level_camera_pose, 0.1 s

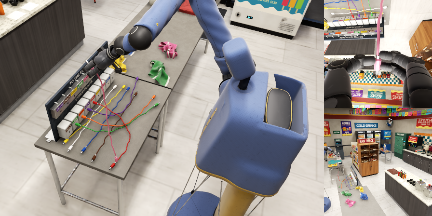R -257 876 1104, -59 74 32, -48 -1 -87, 8, tips 0 -17 157, 15 11 159, -15 16 159. Base. Camera 1547, 5 71 71, 100 -8 0
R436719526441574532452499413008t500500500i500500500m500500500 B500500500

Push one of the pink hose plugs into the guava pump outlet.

R434720532448575540439500421000t500522485i500480488m500481488
